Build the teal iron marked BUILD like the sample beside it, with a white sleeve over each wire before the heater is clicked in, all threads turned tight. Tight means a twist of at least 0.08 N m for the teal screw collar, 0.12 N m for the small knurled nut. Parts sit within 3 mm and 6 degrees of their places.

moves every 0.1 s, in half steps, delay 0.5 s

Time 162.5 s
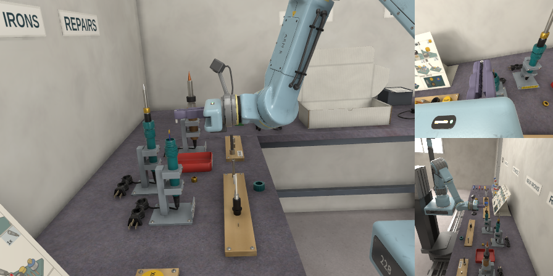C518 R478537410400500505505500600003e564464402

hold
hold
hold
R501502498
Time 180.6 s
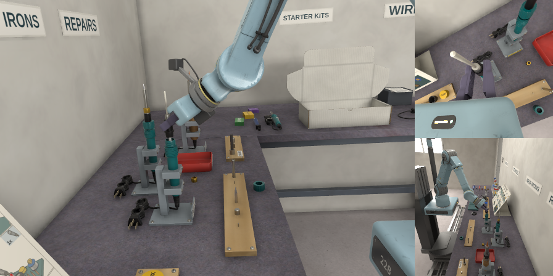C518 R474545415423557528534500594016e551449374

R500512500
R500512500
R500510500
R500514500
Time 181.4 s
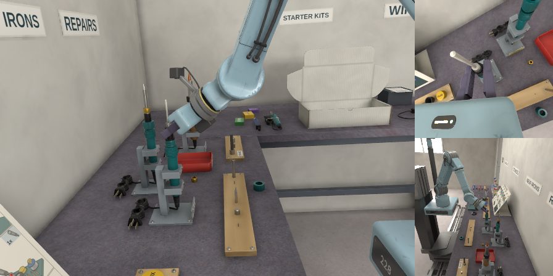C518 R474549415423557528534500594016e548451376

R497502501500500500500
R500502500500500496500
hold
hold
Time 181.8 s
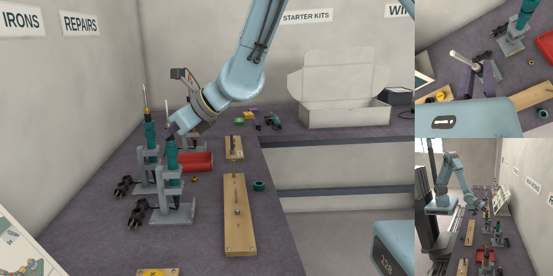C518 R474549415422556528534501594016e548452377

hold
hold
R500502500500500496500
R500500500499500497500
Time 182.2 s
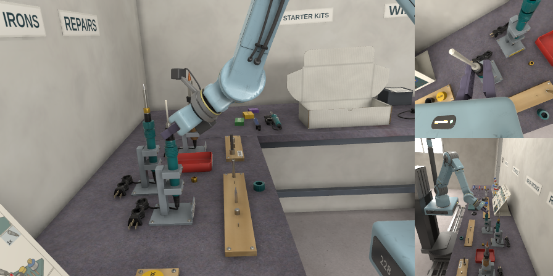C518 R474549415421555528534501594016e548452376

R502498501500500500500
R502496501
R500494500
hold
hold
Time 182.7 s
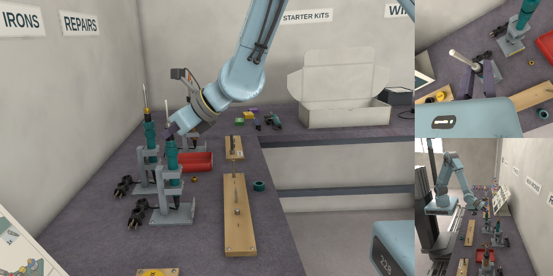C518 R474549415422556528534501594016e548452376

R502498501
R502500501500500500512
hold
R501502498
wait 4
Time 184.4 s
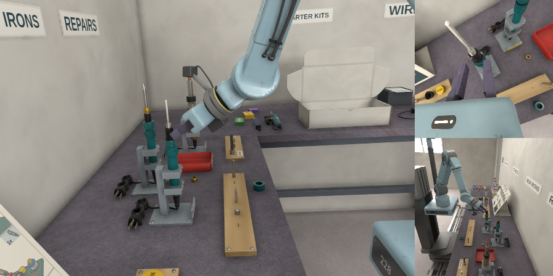C518 R482549414422556528534501594028e552449375

R579554535
R580556536
R580556536
R580556538
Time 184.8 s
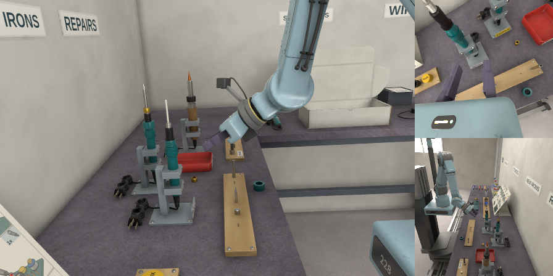C518 R500558419422556528534501594041e557452384

R578554537
R579554535500498500500e557550554
R574554535e559550550
R542556534e531552543
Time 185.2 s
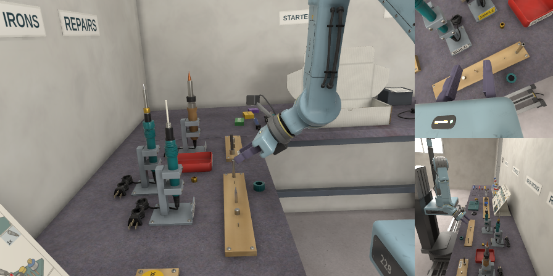C518 R517570427422556528534500594041e563460398

R508556532499500497500e504552535
R482546525
R473530516
R478516505
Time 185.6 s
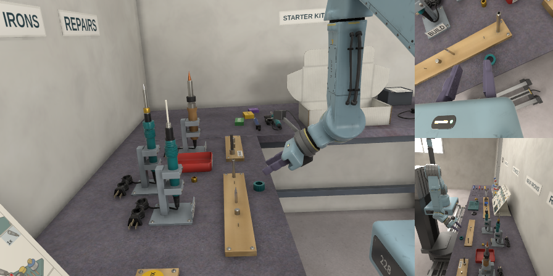C518 R535582436422556527533500594041e574471411

hold
R500500500
hold
hold
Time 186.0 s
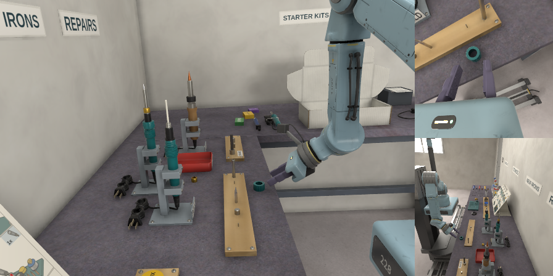C518 R536593442422557527533500594041e577482419

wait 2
R488508501
R475516502501500503500
R471518502
R477514503
R487510501
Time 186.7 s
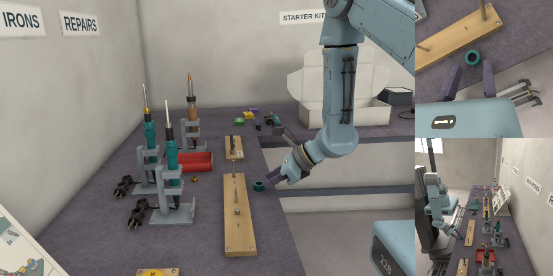C518 R534594442423557527533500594041e575484420

hold
hold
R502498501500500500460
hold
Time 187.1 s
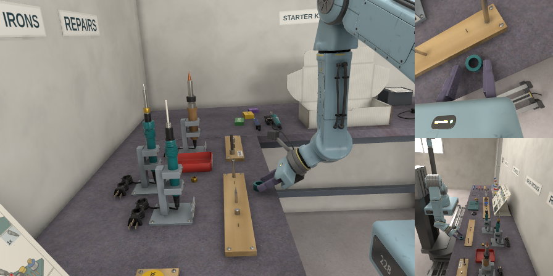C518 R529596443422556527533500594041e572487421

hold
hold
hold
hold
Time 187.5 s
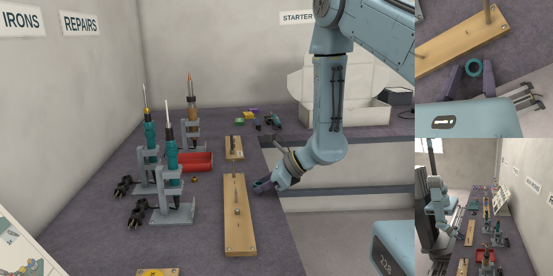C518 R528598443422556527533500594041e570488421

hold
hold
R498480499
R495456498500498500500
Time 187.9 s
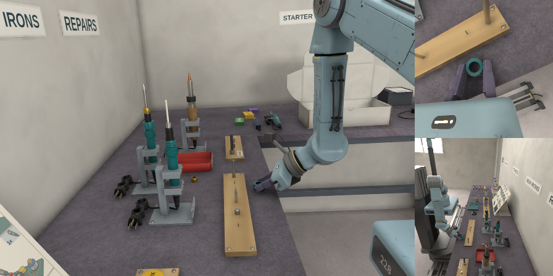C518 R528598443422556527533500594030e570488421

R481438489500486500500
R464430482500472500500
R455426478500466500500
R452424476500466500500
R452424476500466500500e502450461
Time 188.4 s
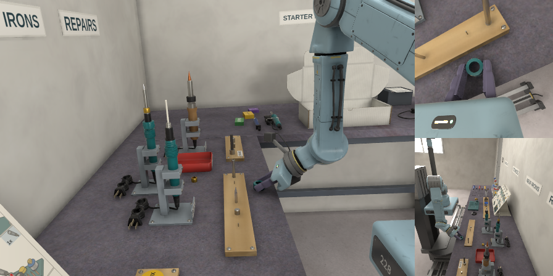C518 R528596443422556527533500594030e570487420

R453424477500464500500
R456424476500464500500
R454426475500464500500
R456426476500466500500
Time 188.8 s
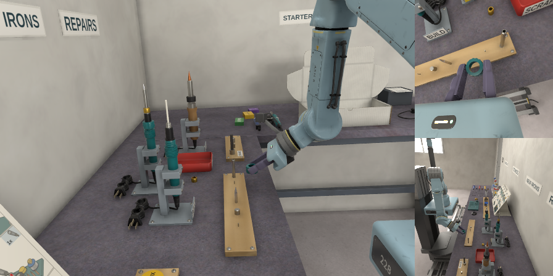C518 R521581439419556514517500599030e570474412

R455424478500466500500
R454424475499464502500
R456428476499464502500
R458426477500464500500
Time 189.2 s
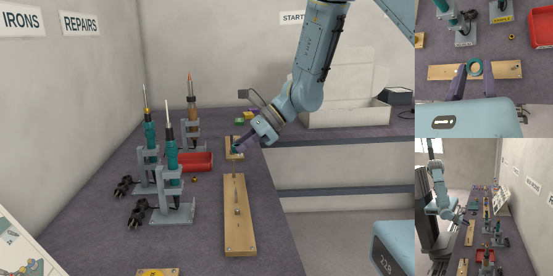C518 R511565434418557492490500600030e569464404

R456424476500466500500
R456426476500466500500
R452428474500466500500
R442444472500472500500
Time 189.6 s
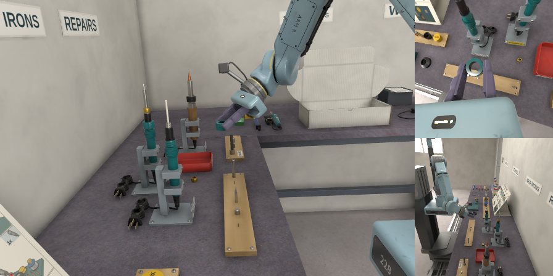C518 R503550429422557474468500595030e566458397

R432462470499480502500
R426480469499490502500
R433498472
R454514481500500500500
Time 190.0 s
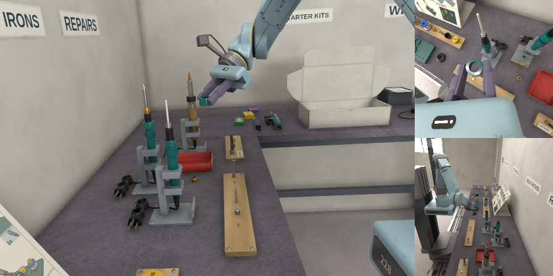C518 R493532423433557452442500581030e563455392

R475524491
R495518498
hold
hold
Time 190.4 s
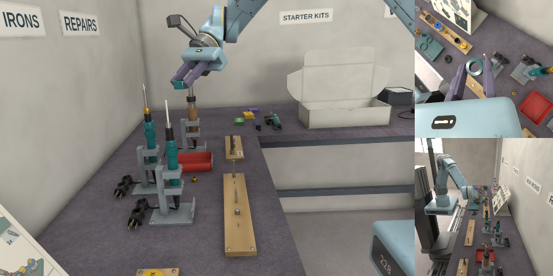C518 R479523416442557442430500571030e556457391

hold
hold
hold
hold
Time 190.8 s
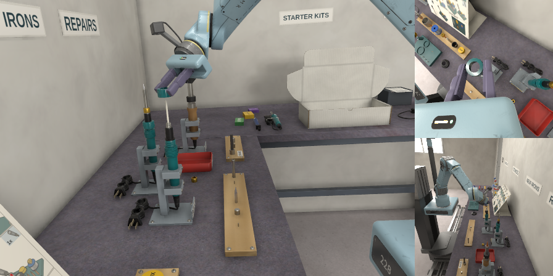C518 R472526414442557442430500571030e552460391

R499522502
R498546504
R498564504
R500570500501500498500
R501566498
R500556500
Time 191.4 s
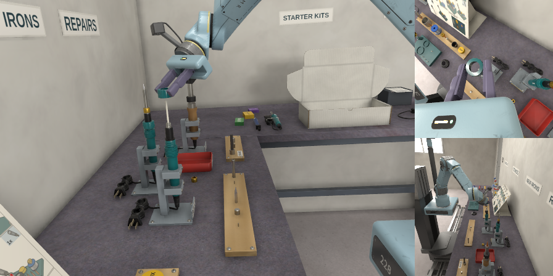C518 R473527414442557442430500571030e552459391

R502540501
R500526500e502514514
R500514500e504508511
hold
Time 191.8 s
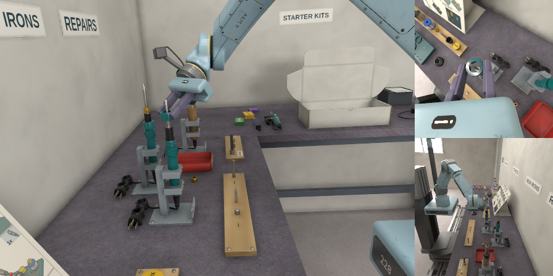C518 R472541414442558442429500571030e549465395

hold
hold
R500506500
R500514500
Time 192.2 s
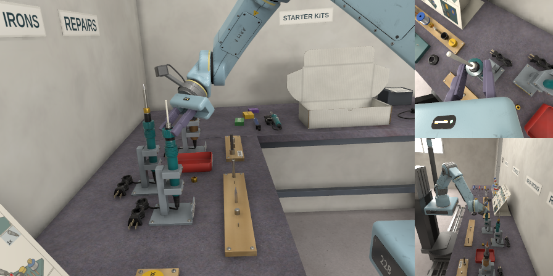C518 R472548414442558442429500571030e548469398

R500518500
R500514500500502500500
R501508503500512500500
R501504503500524500500
R503502503500538500500
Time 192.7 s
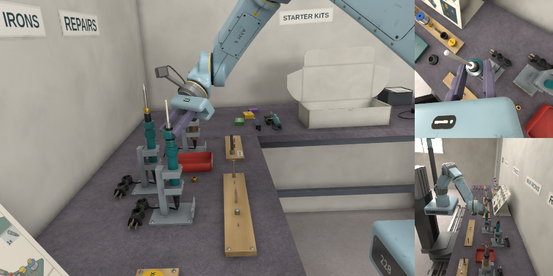C518 R472549414442558442430500571030e548470399

R503502503500548500500
R503502503500550500500
R503502503500548500500
R503502503500542500500
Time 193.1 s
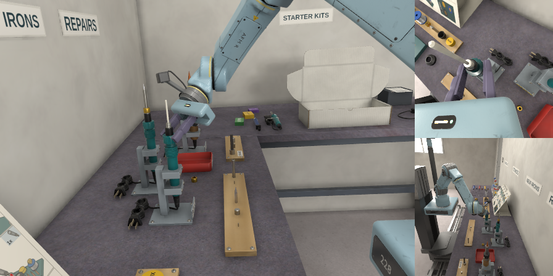C518 R472552414440558444432500573030e548470399

R504502502500532500500
R502504501500518500500
hold
hold
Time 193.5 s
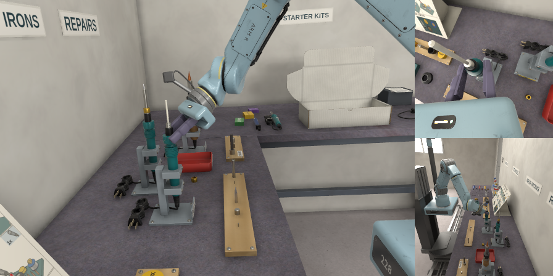C518 R473552415425557467459500591030e551463394

R500500500
hold
hold
hold
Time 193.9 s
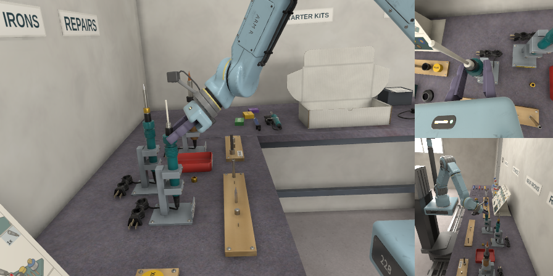C518 R474552416419557486483500598030e552458390

R500500500500500500510
R500502500500500500507
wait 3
R498500499
R497498501500498500500
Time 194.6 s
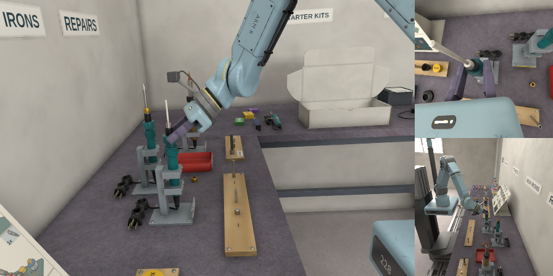C518 R474552416419557486483500599033e552458390

R495496502501482498500e490508502
R493498501501464494500
R492502499502448490500e467528509
R494502495505440489500e447534501
R493502490508432488500e434540495
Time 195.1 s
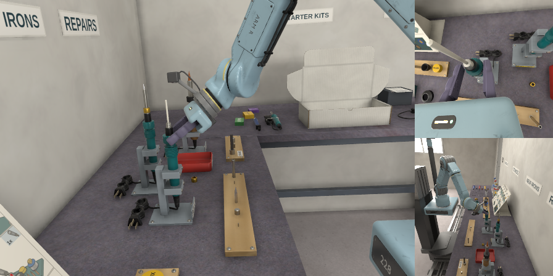C518 R474552416419557486483500599037e552458390

R493502490509424489500e436550502
R494502489511420490500
R495504487512418492500
R498502486513418495500
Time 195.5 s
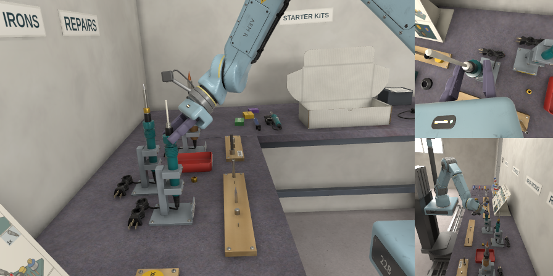C518 R473551416427560468460500592037e548462391

R499502487515418496500
R501502487517418497500
R504502486515418500500
R504502486514418502500
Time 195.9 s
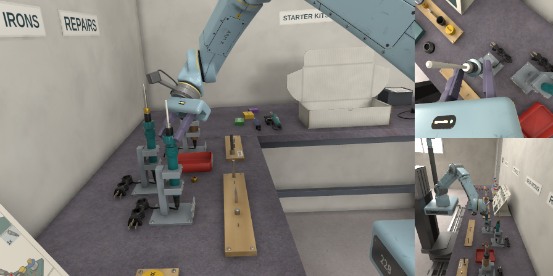C518 R471552414459569440418500557037e535472392

R506502487514416504500
R509502491513418506500
R510500491513418510500
R510500491512420512500
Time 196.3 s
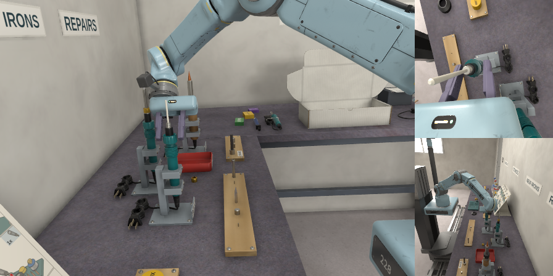C518 R471552411500577436400500499037e528483394

R511500494510416511500
R512502499508422512500
R511500500504438511500
R508498501503454508497
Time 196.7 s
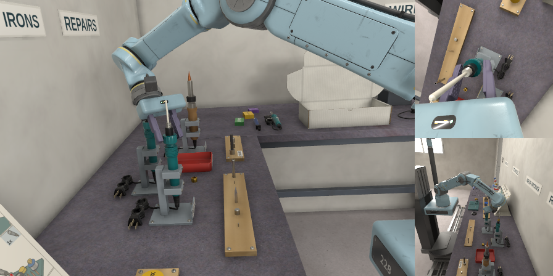C518 R473552409532583455419500441037e521486389

R503500503503478503500
R501500503502494501492
hold
hold
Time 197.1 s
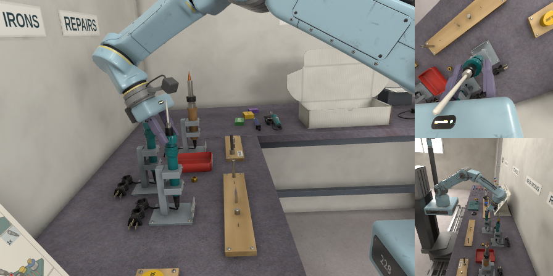C518 R474553408543589482461500408037e521478382

hold
R498500499500510500497
R496500498500530500500
R494500499497550501500
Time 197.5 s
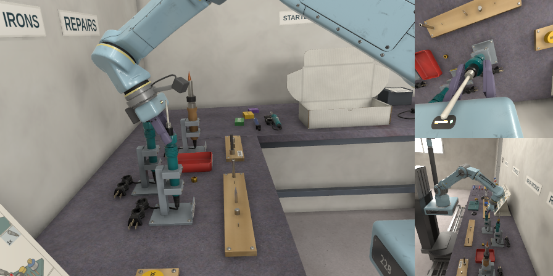C518 R476553409542591496488501401030e523474380

R491500500497570501500
R490500502500582500500
R489502504500584500500
R490502507500586500500
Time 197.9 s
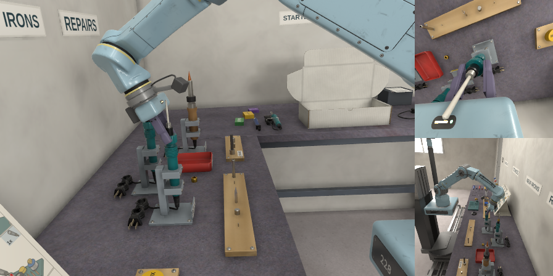C518 R476553409541591494482501402030e522475380

R492500507500586500500
R492500507500586500500
R494500508500584500500e529476509
R496500509500586500500e530470502
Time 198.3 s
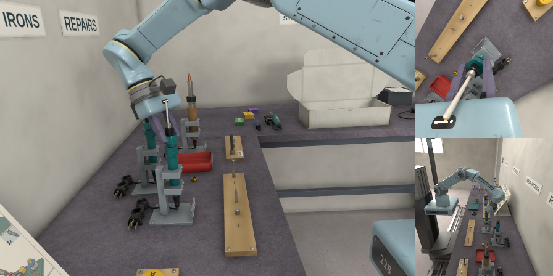C518 R474553409532591473435500424030e523477384

R498500510500586500500
R500500511500584500500
R501500512499584502500
R502500510499584502500
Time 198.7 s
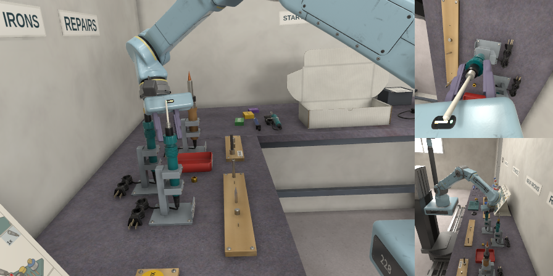C518 R472553411509591459402500478030e527476386

R505498509500584500500
R507498510500586500500
R507498508500584500500
R510498507500586500500
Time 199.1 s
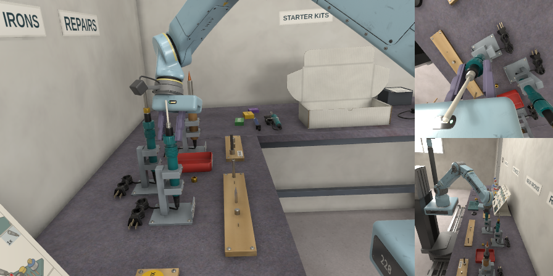C518 R472553413482591462409500542030e532468385

R511498505500586500500
R512498503500586500500
R511498500500584500500
R512498499500584500500
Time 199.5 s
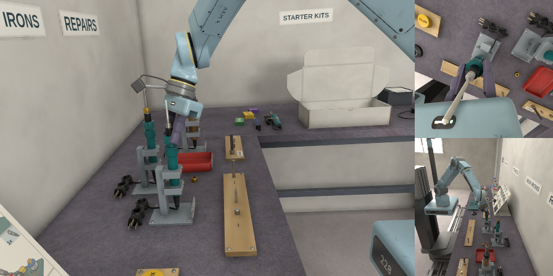C518 R473553415463591480452500588030e535460377

R511498496499582502500
R510498493500576500500
R507498494500566500500
R505498494500548500500
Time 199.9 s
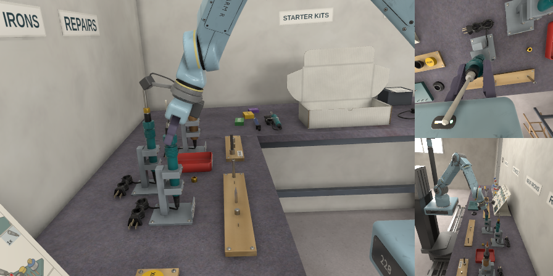C518 R475553416458591506515500599030e534455365

R502496496500524500500
hold
hold
hold
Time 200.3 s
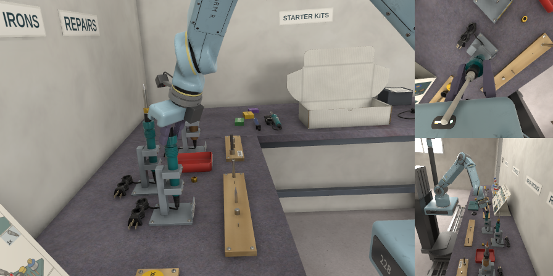C518 R478554415469591528568501573030e526456348

hold
R501498498500500500508
R502498501500496500500
R501500503500474500500
R497502507500448500500
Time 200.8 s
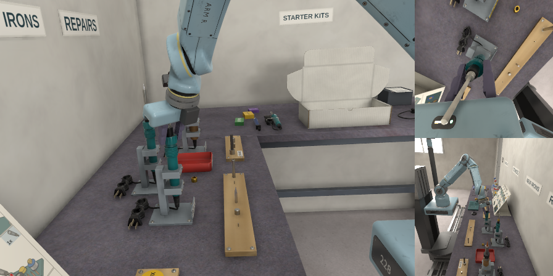C518 R478554415474591533579501561030e520459340

R492500507500432500500
R489498506500422500500
R488500503498414499500
R486500502498406499500
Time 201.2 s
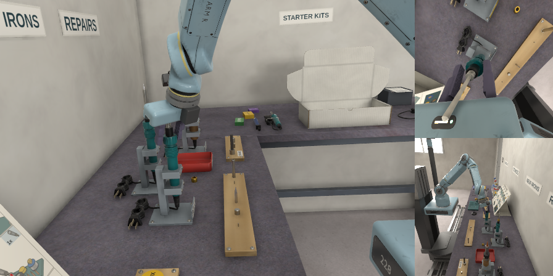C518 R478553415473591532577501564038e521459340

R484502497500398500500
R485502495499396502500
R487500494498398499500e506536570
R489502491498396499500
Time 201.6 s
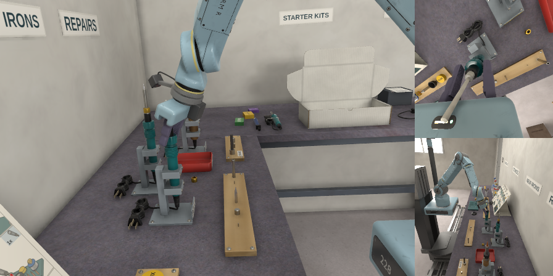C518 R476553416460590515535500594038e531454356

R490502487500396500500
R491502485500400500500
R494500484500398500500
R498502484500398500500
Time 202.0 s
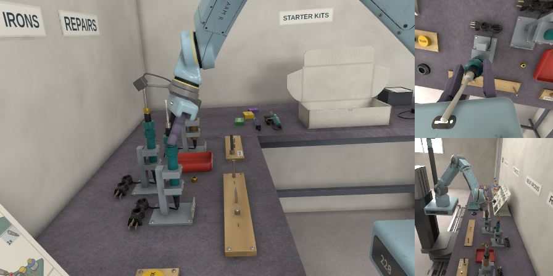C518 R473553416460590484462500592038e535458373

R501502483500396500500
R503502484501398498500
R507500485501398498500
R511500485500398500500
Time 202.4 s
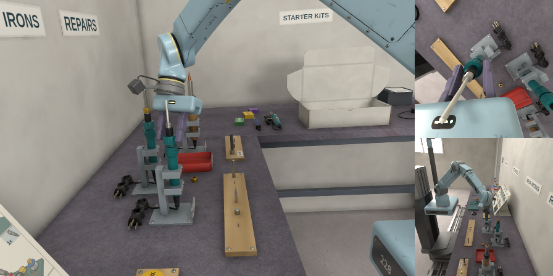C518 R471553413483591461408500539038e533467384

R514500489500396500500
R514500493500398500500
R513500495500406500500
R512500499502424501500
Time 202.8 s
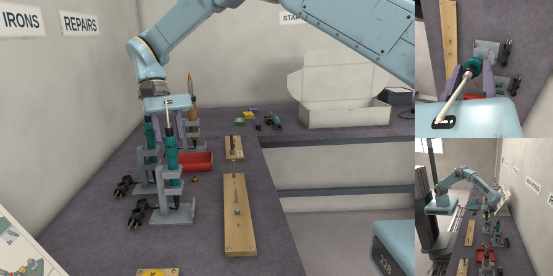C518 R472553410515591461407500464038e527476388

R510500502502448501497
R504500502500476500500
R501500503500496500492
hold
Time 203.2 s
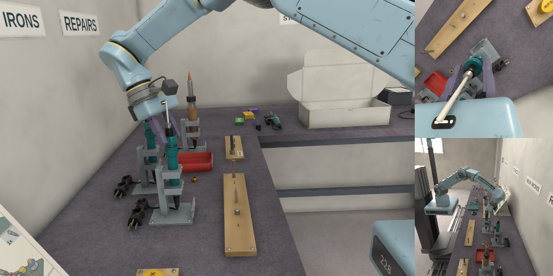C518 R474553408538591482457500410038e523478384

hold
hold
R498500499500512500496
R496500498500532500500
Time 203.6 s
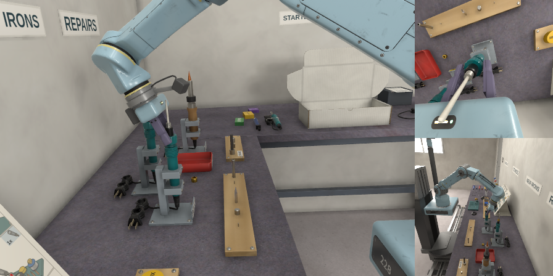C518 R476553408541591495488500401033e523474380

R494500499500554500500
R491500500500572500500
R490500502500584500500e509514528
R491500505498588499500
